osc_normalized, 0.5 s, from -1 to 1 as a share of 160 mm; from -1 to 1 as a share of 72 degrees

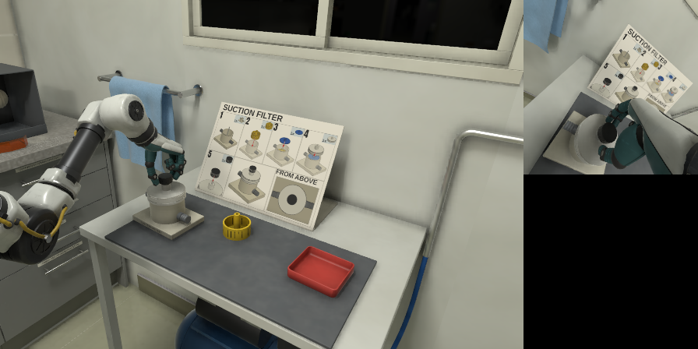R 570 -241 145, 0 1 -100, 89 -46 -1, 40, tips 15 19 124, 24 75 126, 6 74 125, -10 41 65, -22 40 58. Base. Camera -233 -650 568, 89 17 -42, 21 -98 4

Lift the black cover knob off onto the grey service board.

[0.002, 0.005, -0.002, -0.002, 0.000, -0.669, 0.15, 0.000, 0.000, 0.000, 0.000, 0.000, 0.000, 0.000, 0.000, 0.000, 0.000, 0.000, 0.007, 0.005, -0.008, 0.012, 0.000, 0.000, 0.000]
